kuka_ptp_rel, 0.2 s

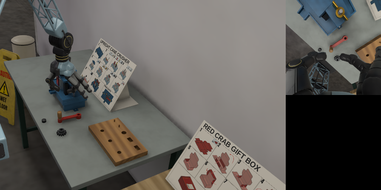R joints -47 40 -9 113 13 27 71, 528 386 166, 1 1 -100, 73 -68 0, 37, tips 0 -31 157, 30 124 157, 0 29 160, -30 124 157. Torso joints 596. Base. Camera 86 -879 973, 51 69 -52, 83 -54 10

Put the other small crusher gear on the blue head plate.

PTP_REL {A1 1.88, A2 0.86, A3 0.75, A4 4.64, A5 1.69, A6 -5.45, A7 -0.47}
GRIP(37.5)
